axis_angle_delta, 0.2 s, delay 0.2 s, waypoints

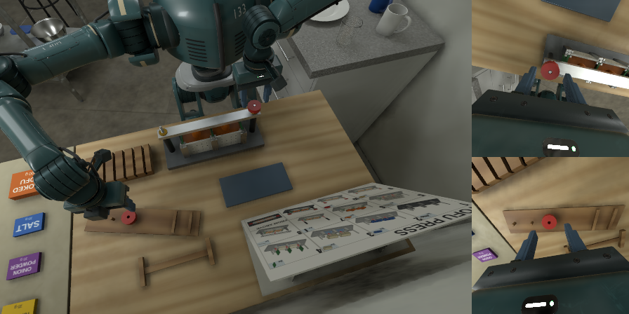R 472 -357 97, 0 -1 -100, 14 99 -1, 54. L 294 56 173, 1 1 -100, 0 -100 -1, 54. Base. Camera 692 -110 669, -44 12 -89, 28 96 -1

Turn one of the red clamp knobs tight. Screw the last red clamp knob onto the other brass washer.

right position: 0.4 -0.6 -2.7; rotation: -0.39 -0.92 -0.08 0.5
left position: 0.0 0.0 0.0
base: 0.0 0.0 0.0
